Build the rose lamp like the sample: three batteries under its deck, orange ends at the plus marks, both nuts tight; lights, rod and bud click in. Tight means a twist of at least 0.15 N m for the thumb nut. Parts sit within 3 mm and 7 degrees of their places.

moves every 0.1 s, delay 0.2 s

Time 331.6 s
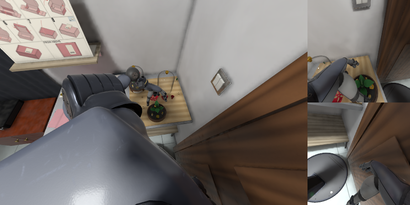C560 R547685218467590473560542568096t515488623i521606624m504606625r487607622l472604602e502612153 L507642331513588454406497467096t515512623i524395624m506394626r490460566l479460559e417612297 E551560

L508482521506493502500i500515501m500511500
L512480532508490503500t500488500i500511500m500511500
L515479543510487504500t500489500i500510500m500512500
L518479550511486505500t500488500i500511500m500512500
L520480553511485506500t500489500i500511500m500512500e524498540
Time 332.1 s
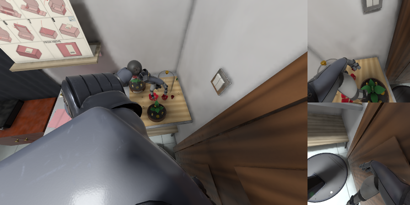C560 R547685218467590473560542568096t515488623i521606624m504606625r487607622l472604602e502612153 L511634343514593466411497455065t515491624i524414626m506409626r490460566l479460559e419612304 E551560

L520482553511485507500t500492500i500505500m500512500e528496540
L520485554511485507500t500498500i500506500m500507500
L520487553511485507500t500498500m500506500
L518491548510487507500t501498499m500502499
L515497541508489507500t501488497i499507498m500506498r500500498l500500499
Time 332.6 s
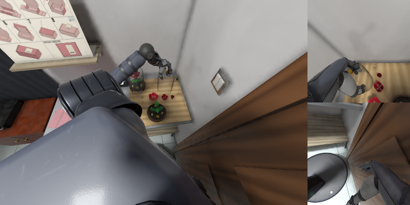C560 R547685218467590473560542568096t515488623i521606624m504606625r487607622l472604602e502612153 L521625373509599488427498432038t515479625i524427626m506426626r490460566l479460559e433609326 E551560

L511504528505492505500t500499500i500500499m500501500r499500500l500501500
L506509514503495503500t500502501i500498500r499500500
L502508504502497501500r500500501l500500501
hold
hold
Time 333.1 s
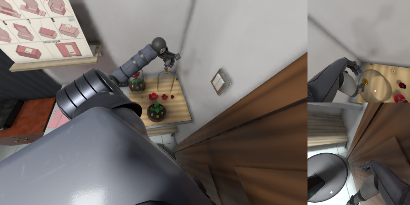C560 R547685218467590473560542568096t515488623i521606624m504606625r487607622l472604602e502612152 L527625389500600499439500421032t515476624i524429625m506429625r490460566l479461559e445606336 E551560

hold
L501500500
hold
L500500500
hold
hold
